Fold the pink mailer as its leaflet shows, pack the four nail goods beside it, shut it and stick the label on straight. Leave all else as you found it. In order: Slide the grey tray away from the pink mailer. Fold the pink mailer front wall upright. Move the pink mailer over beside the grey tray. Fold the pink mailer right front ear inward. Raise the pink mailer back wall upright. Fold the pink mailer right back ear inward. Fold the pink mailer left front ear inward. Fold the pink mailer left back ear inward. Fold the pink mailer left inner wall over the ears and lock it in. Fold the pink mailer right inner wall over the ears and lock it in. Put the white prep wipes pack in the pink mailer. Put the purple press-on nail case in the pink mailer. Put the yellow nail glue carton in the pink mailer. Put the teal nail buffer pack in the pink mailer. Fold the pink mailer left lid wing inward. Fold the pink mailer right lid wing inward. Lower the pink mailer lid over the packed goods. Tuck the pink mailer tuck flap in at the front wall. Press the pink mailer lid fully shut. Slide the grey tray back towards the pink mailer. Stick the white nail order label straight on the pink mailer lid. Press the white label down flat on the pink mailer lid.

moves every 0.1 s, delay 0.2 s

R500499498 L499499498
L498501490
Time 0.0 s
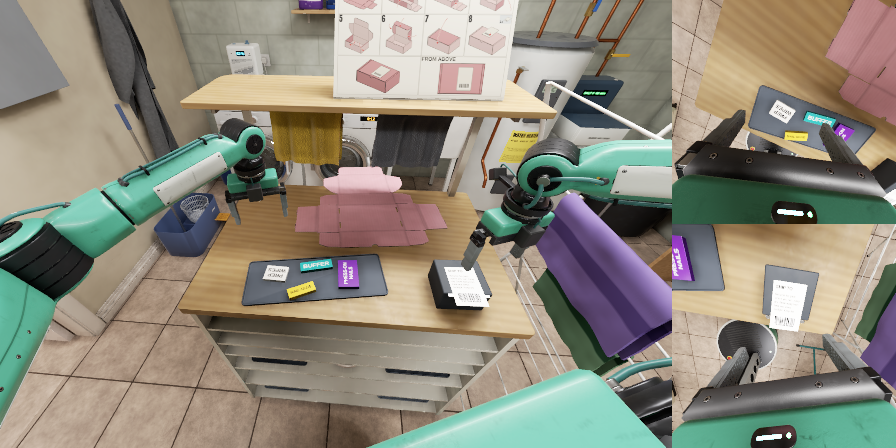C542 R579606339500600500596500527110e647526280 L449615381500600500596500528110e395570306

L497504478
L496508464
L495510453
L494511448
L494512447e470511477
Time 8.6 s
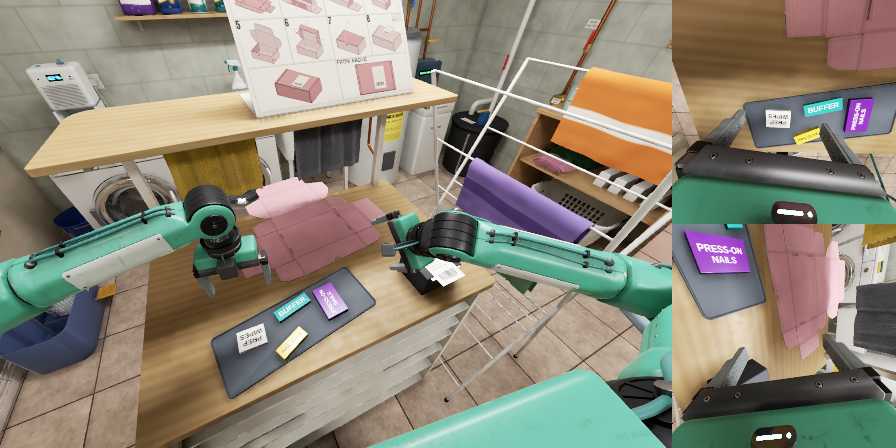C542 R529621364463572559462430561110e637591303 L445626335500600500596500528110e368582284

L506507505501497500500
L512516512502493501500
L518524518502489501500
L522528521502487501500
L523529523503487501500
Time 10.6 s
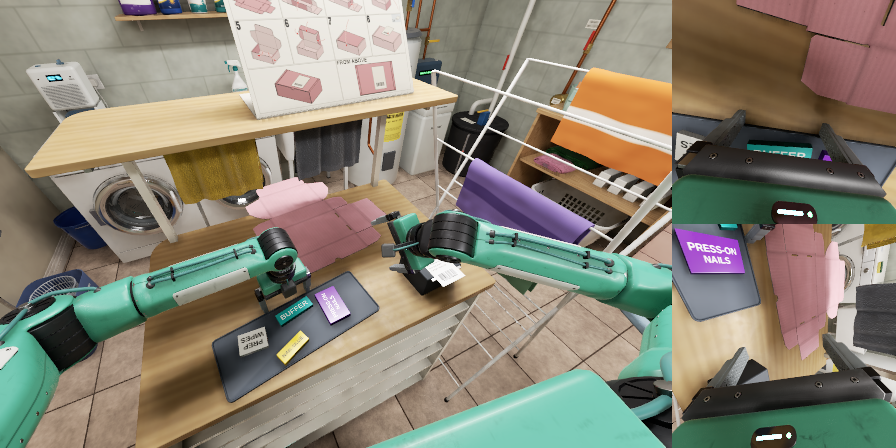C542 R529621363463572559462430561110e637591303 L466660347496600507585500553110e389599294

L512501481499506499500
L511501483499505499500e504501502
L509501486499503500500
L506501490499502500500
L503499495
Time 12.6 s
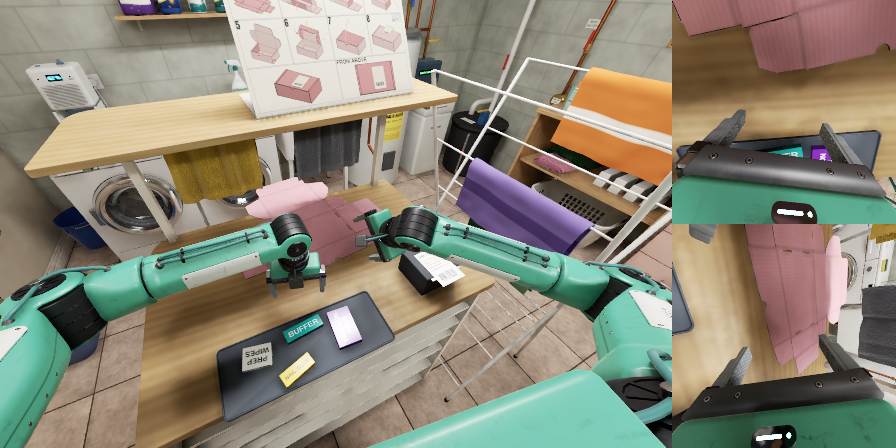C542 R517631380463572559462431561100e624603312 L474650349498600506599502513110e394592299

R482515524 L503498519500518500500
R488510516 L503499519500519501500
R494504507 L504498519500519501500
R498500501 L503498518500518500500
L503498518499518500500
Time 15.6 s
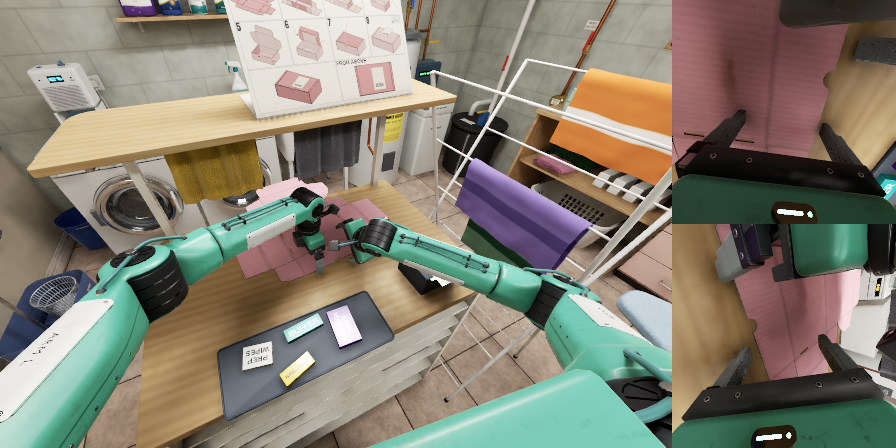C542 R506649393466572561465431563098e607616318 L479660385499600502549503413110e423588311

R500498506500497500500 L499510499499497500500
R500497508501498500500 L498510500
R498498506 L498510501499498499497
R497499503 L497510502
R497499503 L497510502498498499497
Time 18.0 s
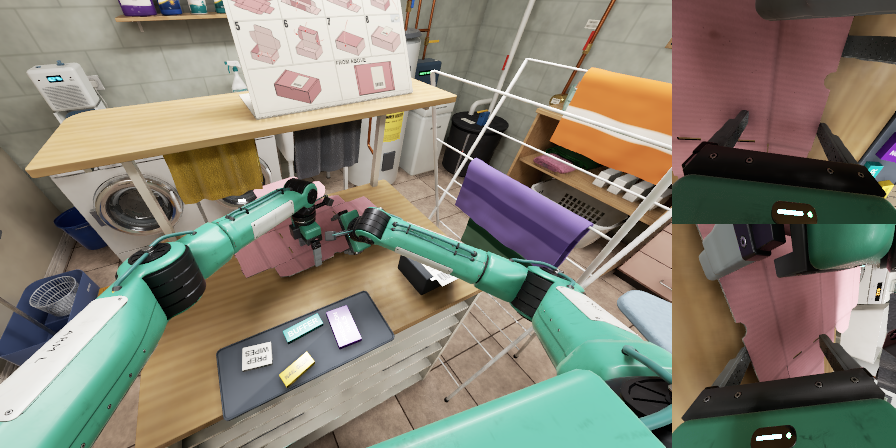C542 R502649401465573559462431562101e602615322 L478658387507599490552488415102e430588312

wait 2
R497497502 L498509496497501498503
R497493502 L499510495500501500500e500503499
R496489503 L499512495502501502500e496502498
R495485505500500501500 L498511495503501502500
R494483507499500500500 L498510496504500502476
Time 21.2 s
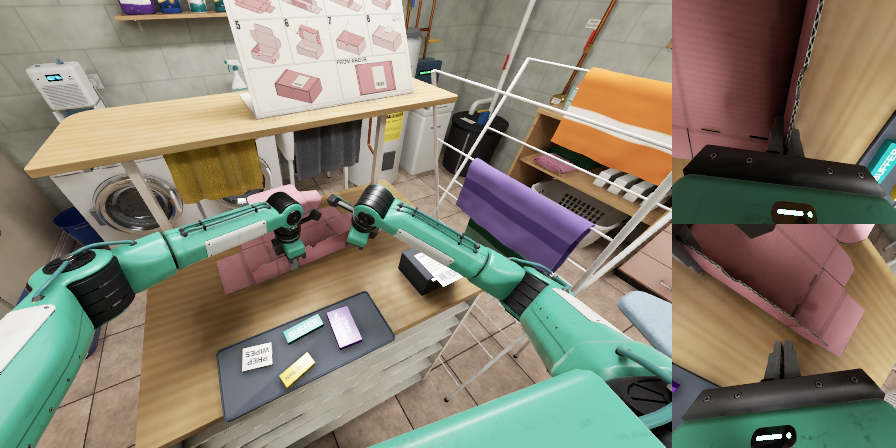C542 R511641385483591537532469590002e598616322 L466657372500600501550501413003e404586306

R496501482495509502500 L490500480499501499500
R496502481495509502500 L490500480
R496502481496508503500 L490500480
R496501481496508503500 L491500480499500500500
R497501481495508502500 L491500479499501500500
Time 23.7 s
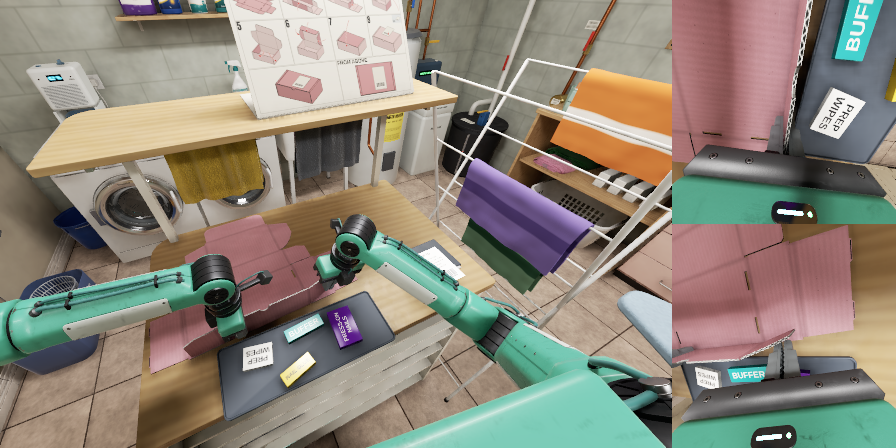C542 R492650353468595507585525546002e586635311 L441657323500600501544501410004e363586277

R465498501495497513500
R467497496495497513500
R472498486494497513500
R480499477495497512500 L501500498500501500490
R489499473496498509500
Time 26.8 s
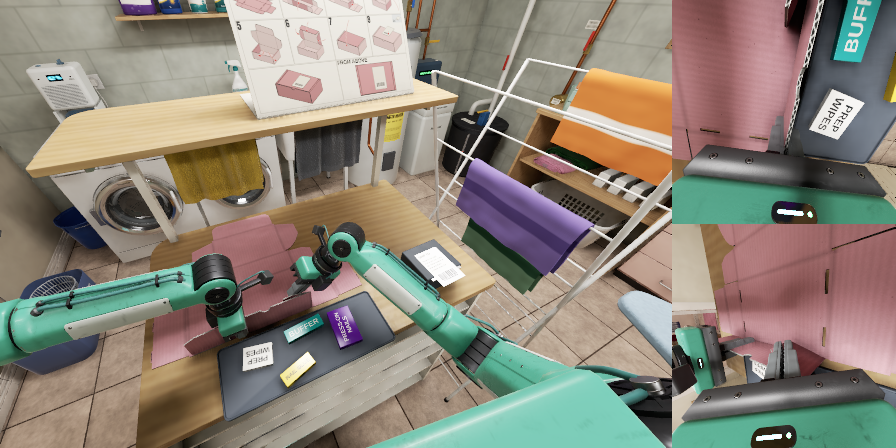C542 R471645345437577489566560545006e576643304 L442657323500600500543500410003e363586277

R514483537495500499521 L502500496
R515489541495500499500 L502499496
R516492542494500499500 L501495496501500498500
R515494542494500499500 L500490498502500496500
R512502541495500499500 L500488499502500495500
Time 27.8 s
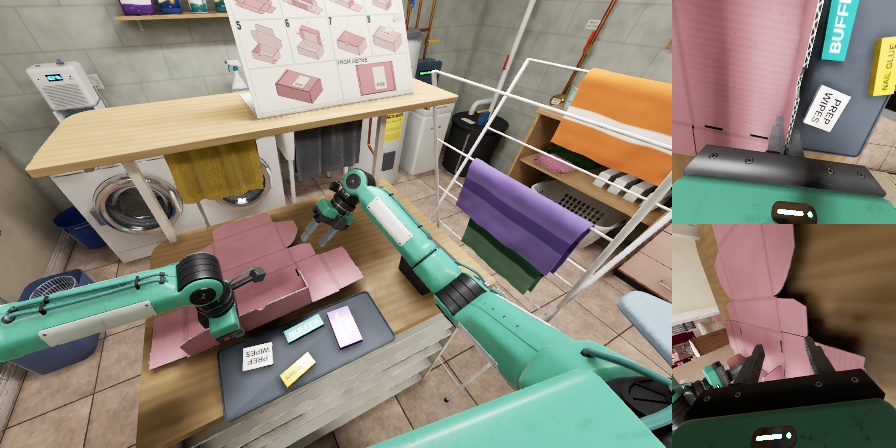C542 R481639383439575474567566534059e568625325 L442652322507600504543501410003e360585272

R483516503
R476502491
R479486488503501495500 L501501498499500500500
R485475491504501491500 L501504499499500501500
R487478493504500492500 L502506500499501502500
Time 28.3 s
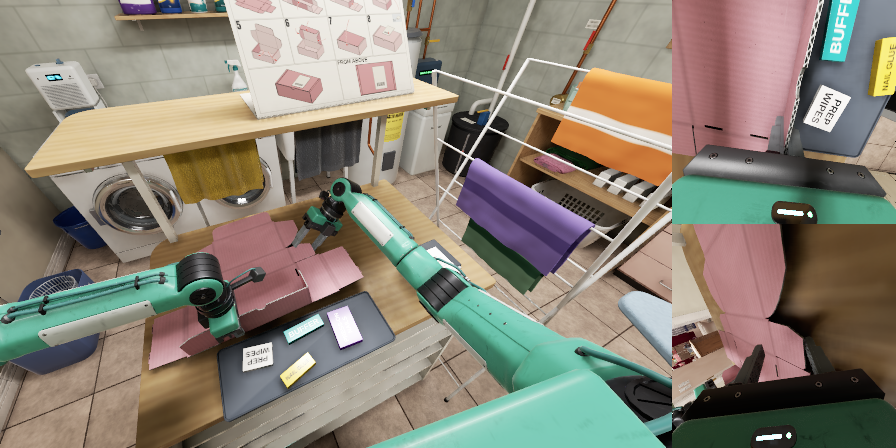C542 R474651388440574471567567532059e559624327 L442652321507600504543500410003e360585272

R486488493502500494500 L501508500498501503500
R482494491502500493500 L501508499498501504500
R479497489503500491503 L501506499498500503500
R476499487503500490500 L501503499
R474502486502499489503 L501502499499501500500
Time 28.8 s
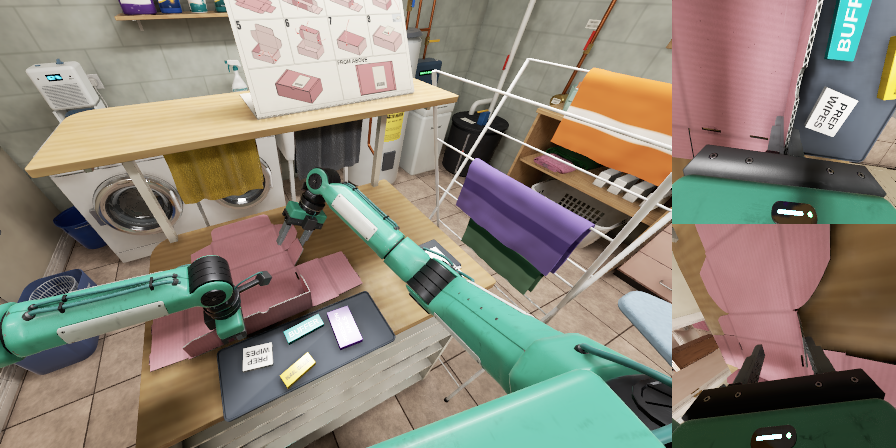C542 R465643384452584476576554535059e552620330 L442656322501600501543501410003e362586275

R475506486502499489500 L501501499500501500500
R477511487502499489500
R482513489501500489500 L501499499
R485515491500500490500
R489515492500499491500
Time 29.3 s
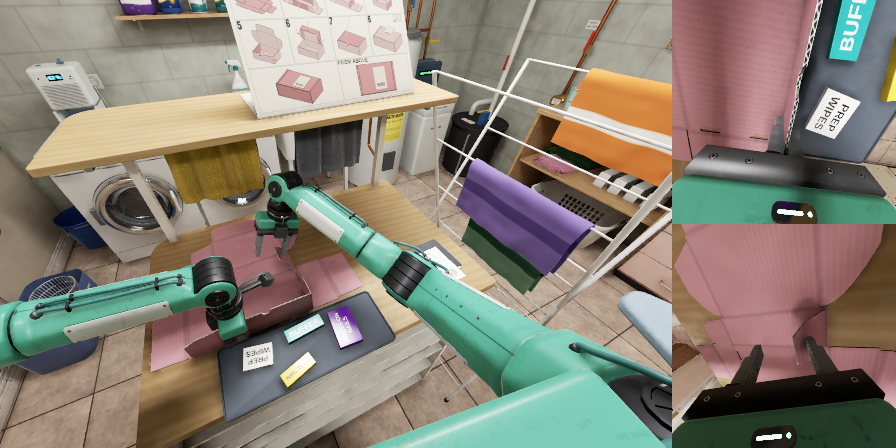C542 R450647376473594480586533538064e539615331 L443657322500600500543500410003e364587276

R492515493500499491503
R497509496500499493500
R501503498499499496500
R502500499499500497500
R502499499499500497500
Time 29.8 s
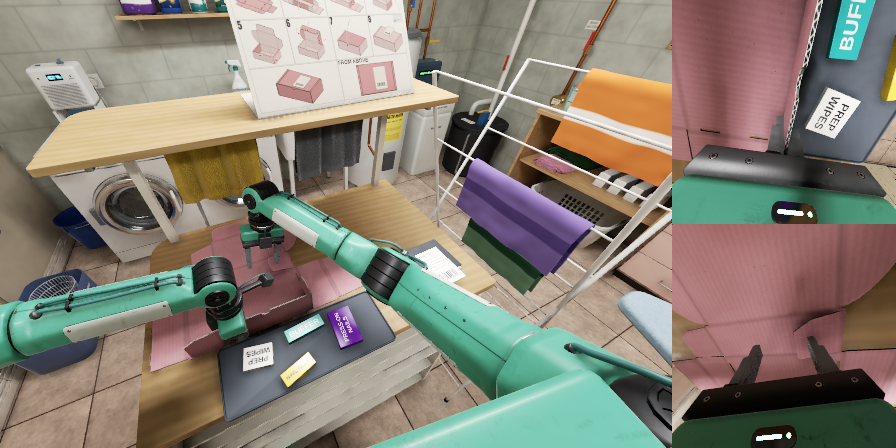C542 R446654373489597479590519539067e528611331 L443657322500600500543500410003e364587276

R501499499
R502498500500499498493
R511491504502499496500
R521484509503499494470
R531488514503499493500
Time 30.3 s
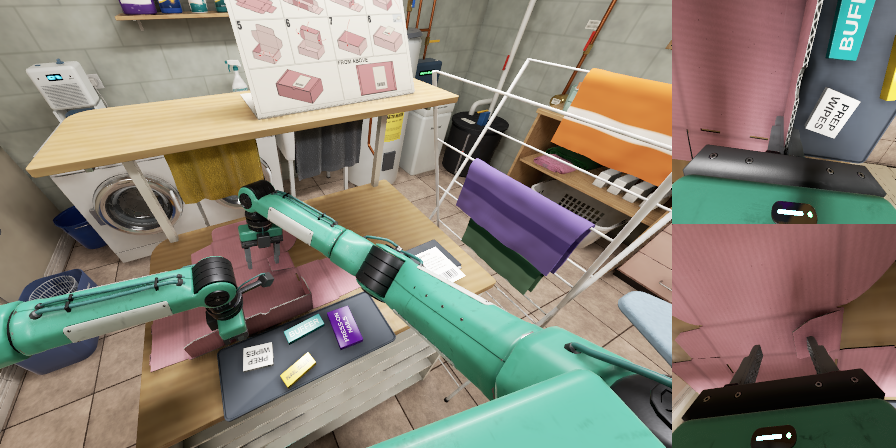C542 R446653374494597478590515540059e525608331 L443657322500600500543500410003e364586276

R535495518503499493475
R531506521503499494500
R525513522502499495500
R515513514
R505502504
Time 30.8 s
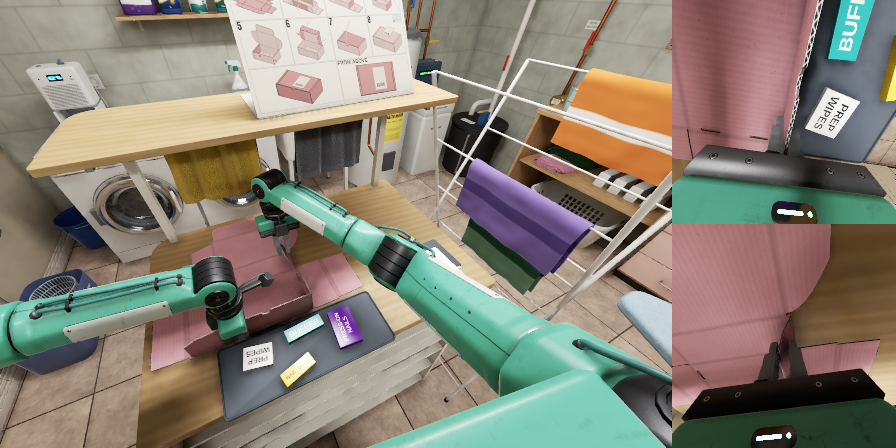C542 R461651384506598484591501542014e531605335 L442657322500600501543501410003e363586277

R501498499501500500500
R501498498501500500486
R501499499
hold
hold
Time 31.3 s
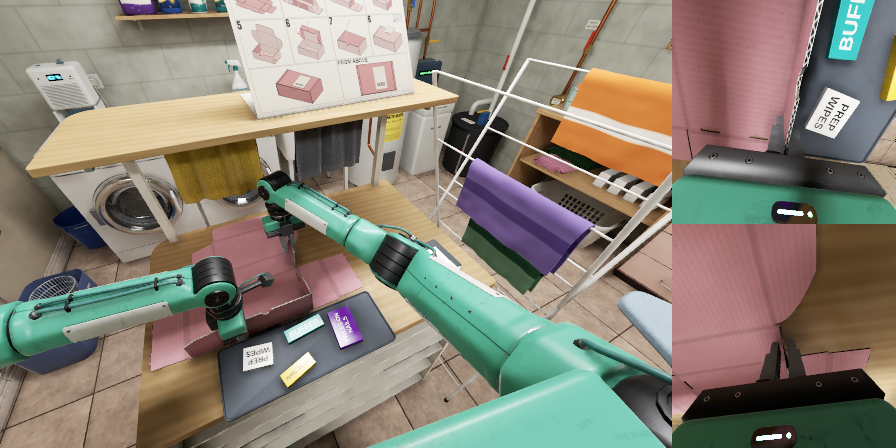C542 R464653386508598484590500543003e532605335 L443657322500600501543501410003e363586276

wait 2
R502498499504500502500
R502496498508500503500
R503495497512499505500
R503494496515499507500e529514499
R504493495516499508500
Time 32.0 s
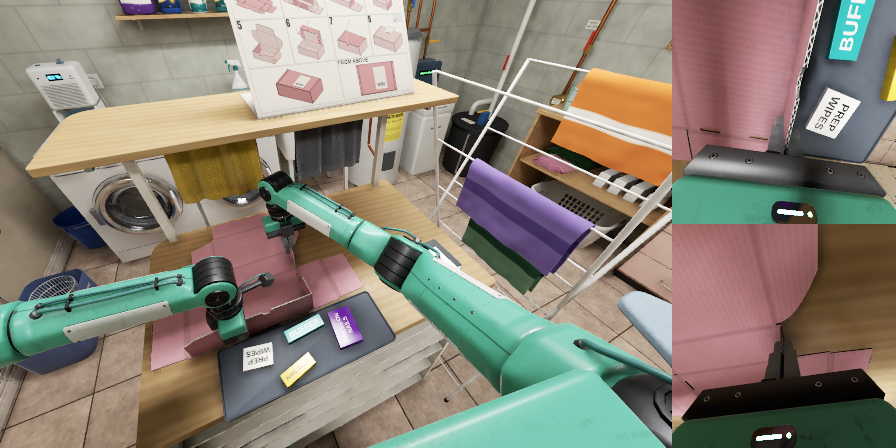C542 R464652385505599489591500542002e535607335 L443657322500600501543501410003e364586276

R504494495516499508500
R503494494517500507500
R503495494517500507500
R503495494517499508500
R504496494516499508500
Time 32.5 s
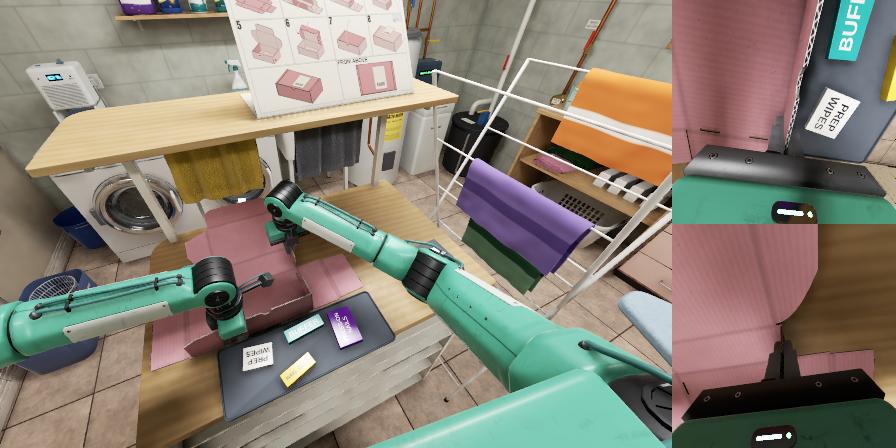C542 R465649383492598517591500542002e551615333 L443657322500600501543501410003e363587276

R504497493516499507500
R504497493516500507500
R504498493517500507500
R504498493516500507500
R504499493516499507500
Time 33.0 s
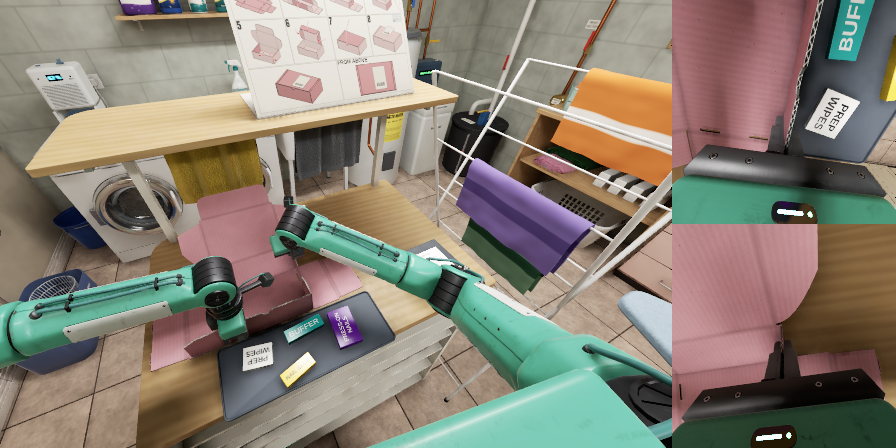C542 R466647380479587545591500542002e564622328 L443657322500600500543500410003e363587276

R503500493515499507500e519510488
R503500494512500506500e515507490
R502501496508500504500
R501501498
hold
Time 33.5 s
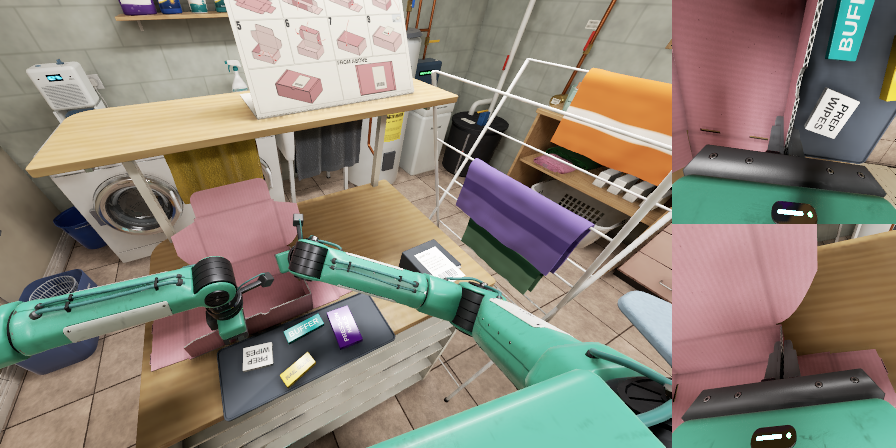C542 R468646377469569566591500543002e574628322 L442657322500600501543501410003e363587276

hold
R503502495501500500507
R505504490
R506506487
R505508486
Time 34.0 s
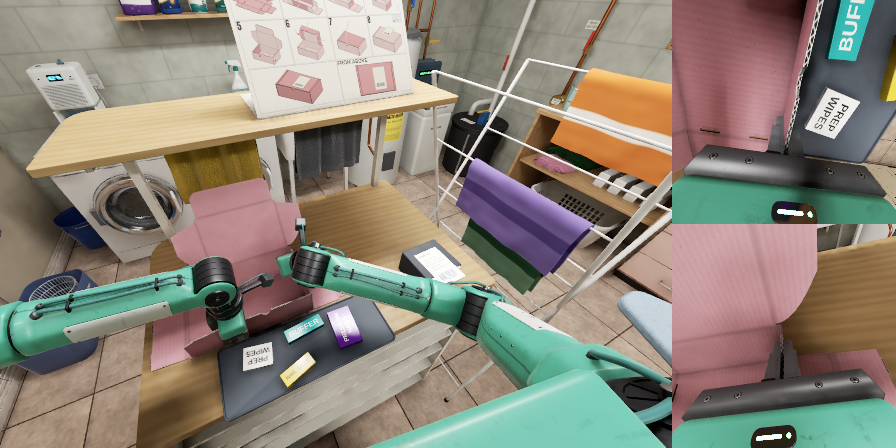C542 R469646376467564569591500542002e576629320 L443657322500600500543500410003e363587276

R505510486498499499507
R504511487
R504512488
R503512489497499498500
R502511492495499497500
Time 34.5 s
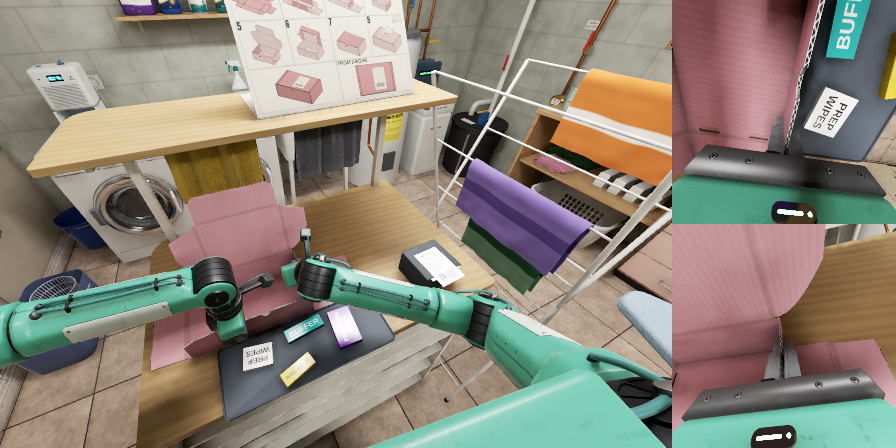C542 R471648370467563571591500542003e579632317 L442657322500600500542500409003e363587276

R501510494493499497500
R501510495
R500510496496500498500
R500510497498500499500
R500509498
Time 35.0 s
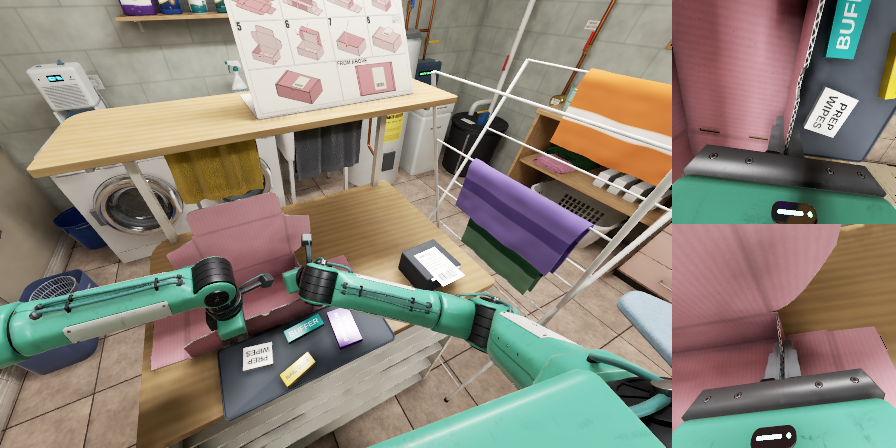C542 R473652367469567567591500543003e580633316 L442657322500600500542500409003e363587277

hold
hold
L500499501500499500516
hold
hold
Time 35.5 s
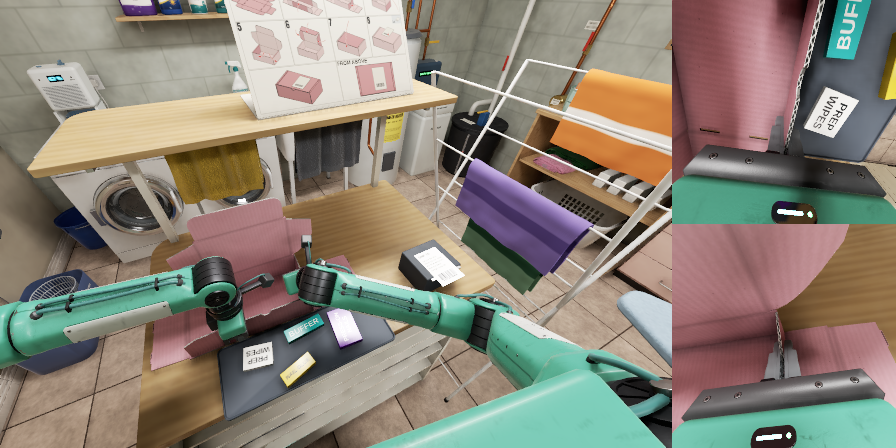C542 R473653367469568566591500542002e580633316 L442657322500600500542500409003e363587277

hold
L500496499
L499481499
L496464497
L492455494501500500500e488476494
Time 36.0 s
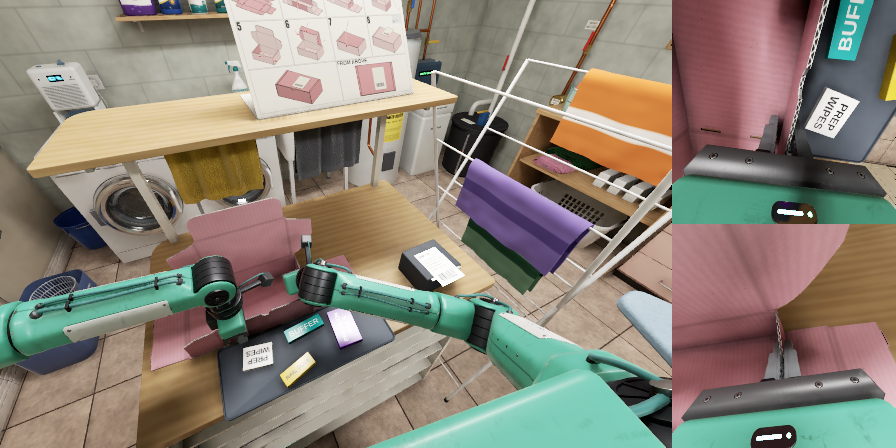C542 R473653367469568566591500542002e580633316 L442657322500600500543500410019e363586277

L487455488502500499500e483474486
L478469477504500497500
L470487467506500495488
L469505467507500495500
L474518473506500496500
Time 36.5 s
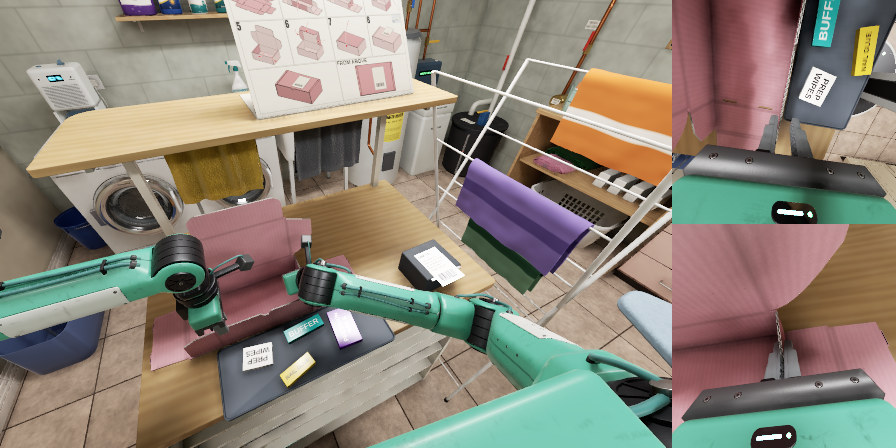C542 R473653367469568566591500542002e579633316 L436636316502600504543503410019e354576268

L484530487504501497500
L492535501503500498500
L490524514502500497500
L485509523503501494500
L489501527505501490500e496496490
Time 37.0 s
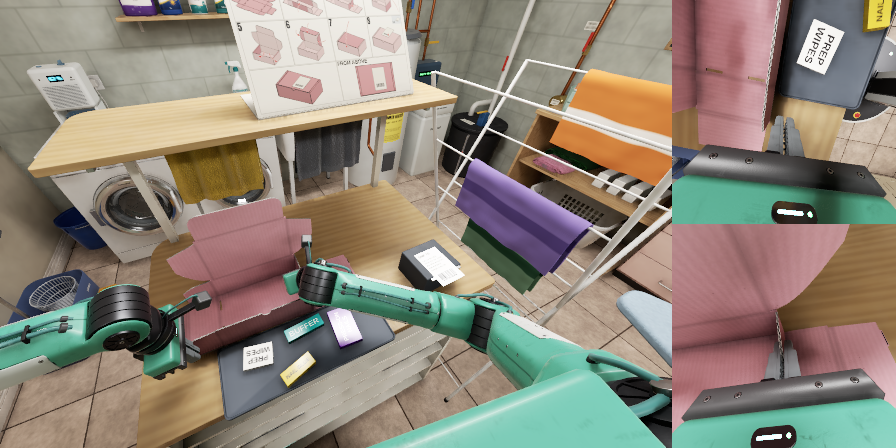C542 R473653367469568566591500542002e580633316 L424647306509599514543509410003e345579246

L497500529505501488500
L508500531506501488500
L516500531507501488500
L521499530507501487500
L523499527506501487500
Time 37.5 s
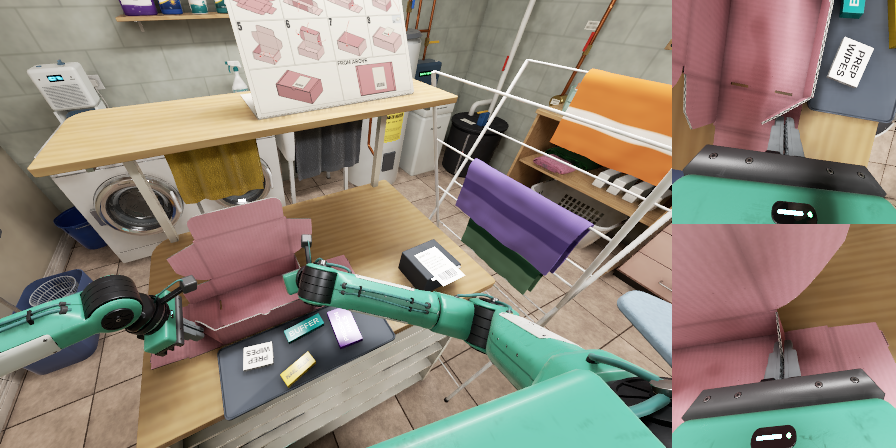C542 R473653367470569566591500542002e580633316 L421650321527594521543508410003e344580243

L528499515506501487500
L531499500506501488500
L529498491505500491500
L523498488503500495500
L514499491e501502501
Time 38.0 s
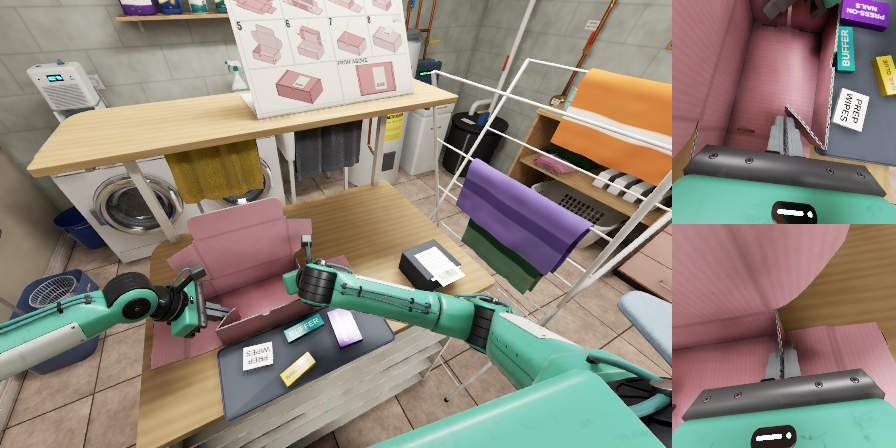C542 R473653367470569566591500542002e580633316 L434650331549582531543508410003e347587247

R500507499 L506499496e500497503
Le500498502
hold
hold
hold
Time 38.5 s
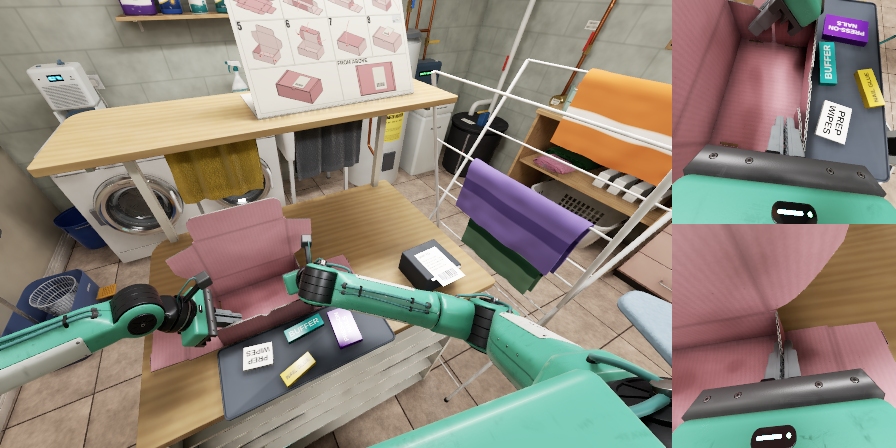C542 R473653367469569566590500543002e580633316 L441650328553578533543509410003e347588246

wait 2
R501507499500500500490 L496483501
L489467503
L476469502500499499500
L464480501499497498500
L455490500499496497500
L451499499499496496500
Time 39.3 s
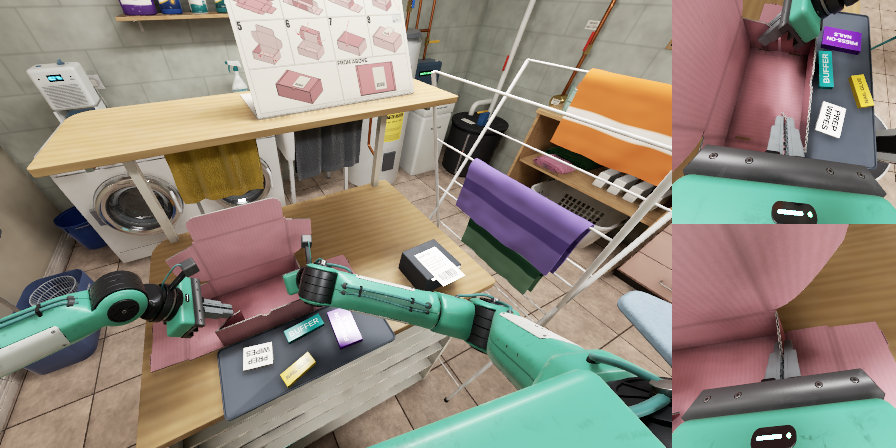C542 R473653367469568566590500543002e580633316 L435640328553578533544509410003e344583242

L450504501498496496500
L452507505498495497500
L458514515499495497500e500501497
L466522524499496497500
L477521535
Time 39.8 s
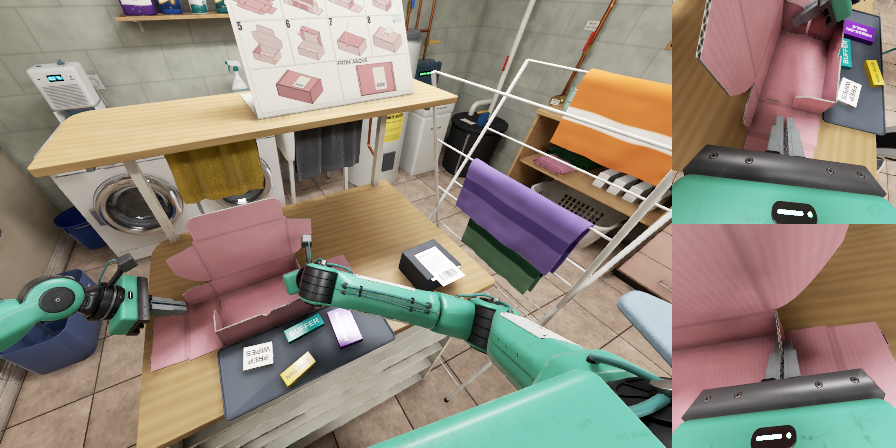C542 R473653367469568566590500543002e580633316 L411639329555576535550503414003e341578227

L488516540500498499500
L508508534
L524502522499498501500e508505528
Re500500501 L524501499498493504500e501494509
L517503480497487506500
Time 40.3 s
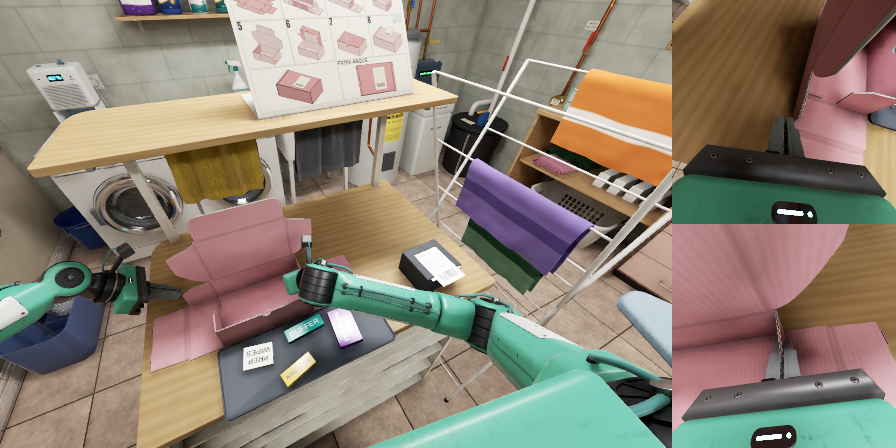C542 R473653367469569566590500543002e580633316 L397649345556574537555500417003e344585239

L514503474496484505500
L518503478496483504500
L523502485496482503500
L525501492497482502500
L526500499498482501500
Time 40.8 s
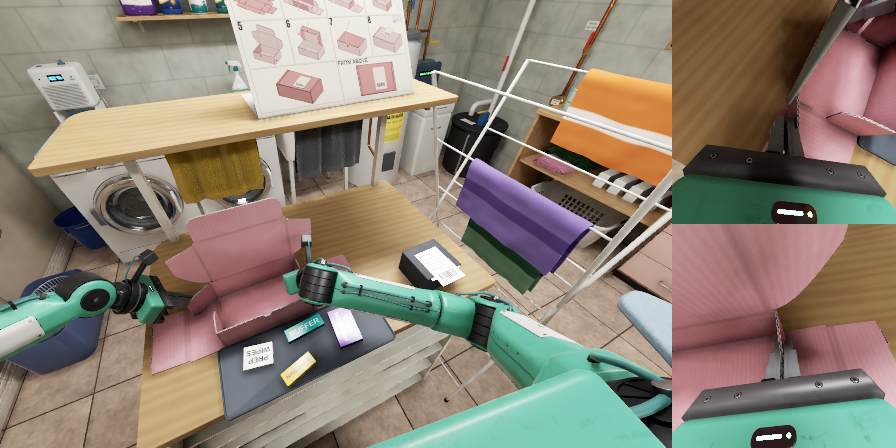C542 R473653367469569566590500543002e581632317 L409650340541580544573500431003e343581238

L526500504499482501500
L524500509500482500500
L522499513500482500500
L523499516501481500500
L522499519502481499500e520519531
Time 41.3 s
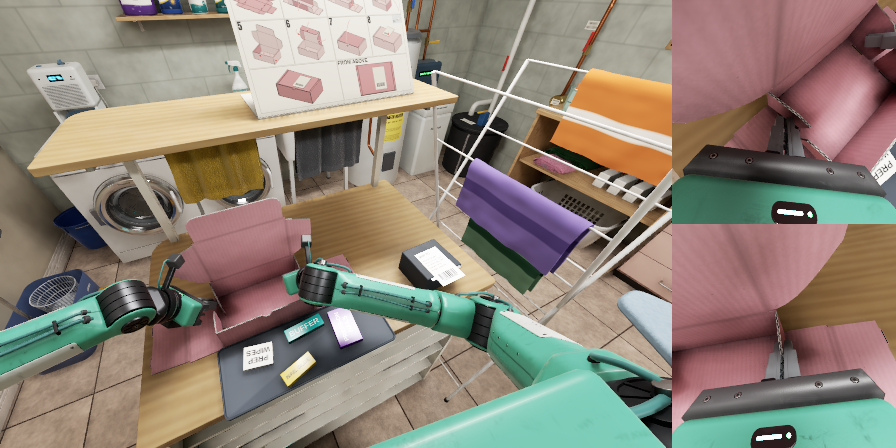C542 R473653367469569566590500543002e580632317 L420651339525582552590500457003e347587245

L518499520501482499500
L512499520501483500500
L507499512500489500500
L503499504
hold
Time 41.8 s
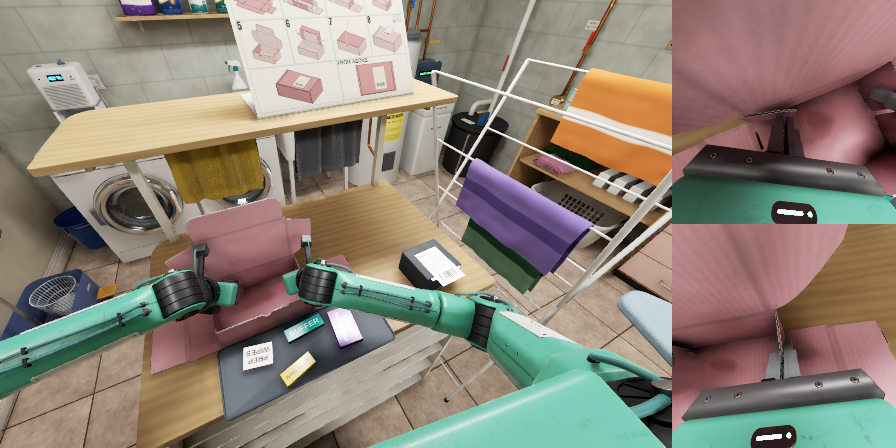C542 R473653366469569566590500543002e580632317 L431650349506581558600499490003e357597261

hold
hold
L500497499
L498484496
L495470492
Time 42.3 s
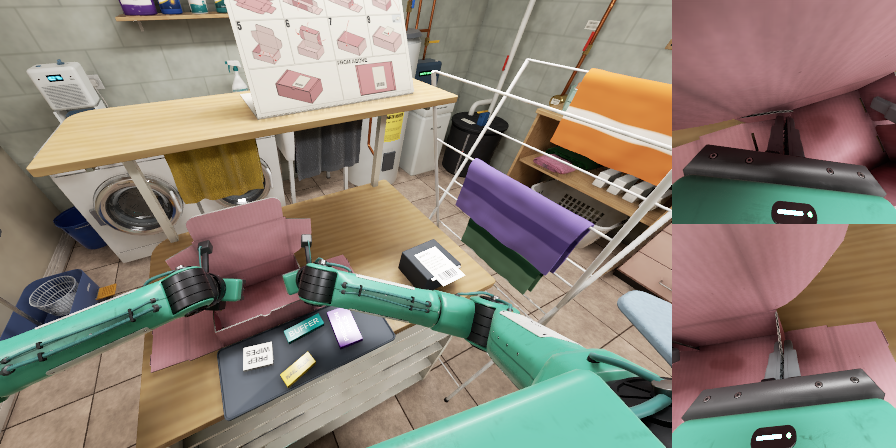C542 R473653367469569566591500542002e580632317 L432650351502581558600499497003e358598262

L488467486499499496500
L480474480496498490500
R500507500 L475486477495497487500e477481463
L472495476494496485500
L471500476494496484500
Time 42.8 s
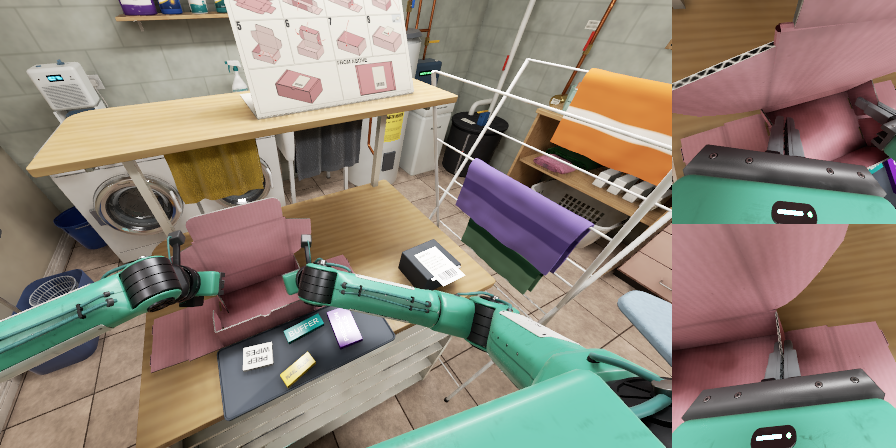C542 R473653366469569566591500542002e580632317 L426638345507582557600492498003e351591255

L471500476494497484500
L471499475494497484500
L471500476494496484500
L469504477494496485500
L466508477494497486500
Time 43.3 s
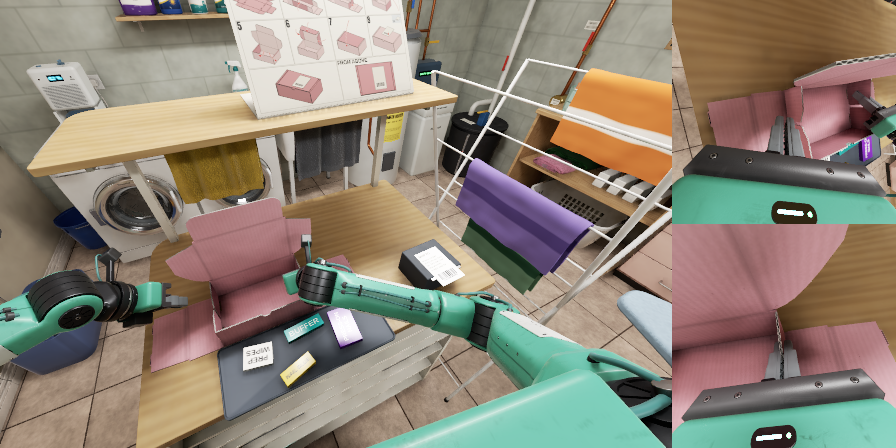C542 R473653367469569566591500543002e580632317 L409637330530582548592461508003e342582230

R501507500500500502500 L464514479495497487500
R501507500499500504500 L463519481496497489500
R501507501498500506500 L466524483496498491500
R502507501498500506500 L472528485497498492500
R501507500498500505500 L485530492498499495500
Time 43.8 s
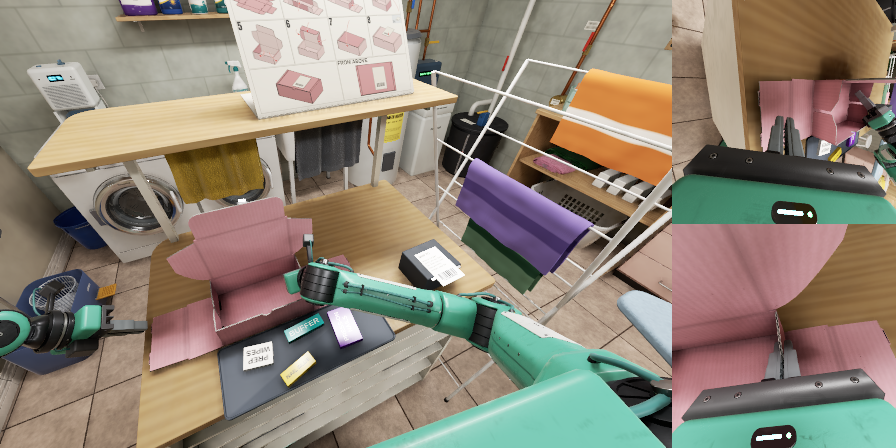C542 R473653367467569565591503542002e581632317 L389644319547577543579442518003e340575211

L497528498
R500507500 L503516501
hold
hold
hold
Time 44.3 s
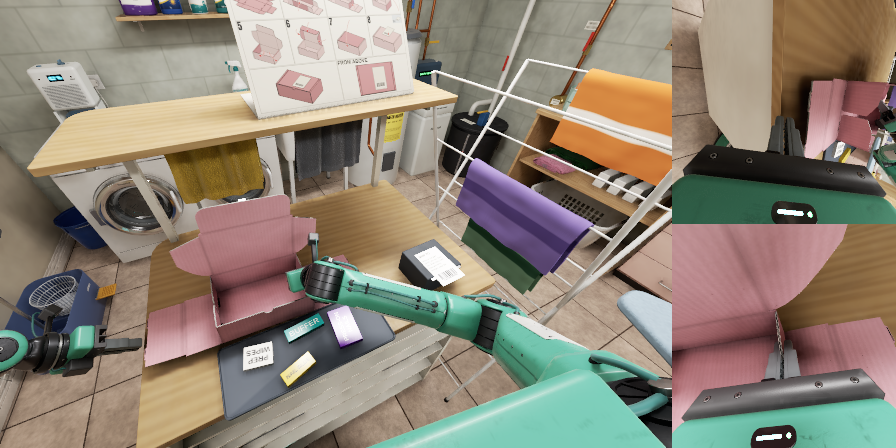C542 R474652367464568563590509542002e583633315 L383657316551575542575437521003e340578209

L513499505e500501509
L524498510
R500507500501500499500 L521492510
R499507500502500496500 L513485506
R499507499503499495500 L513479504
R499507499503499496500 L514476505500500499507
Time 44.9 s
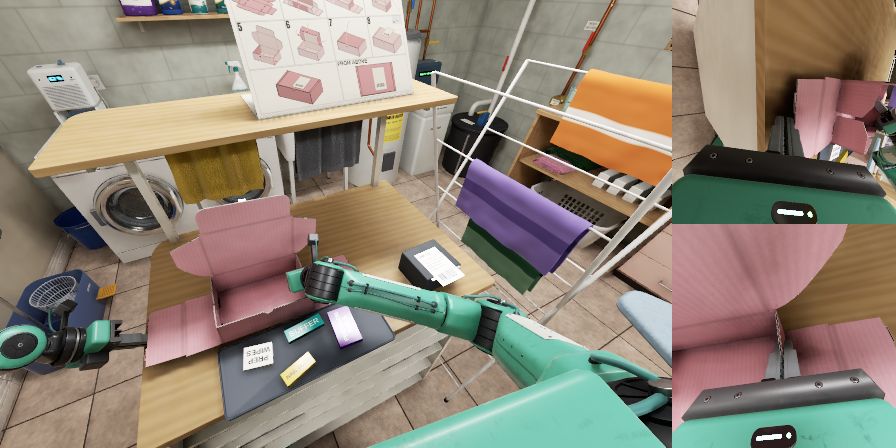C542 R474653367465568564590508542002e583633315 L389656319551575542575438521002e340579213

R499507500502500498500 L518472506501501497500
L523469508502501496525
R500507500 L525473513
L526481516500500501518
L525489519498499505500
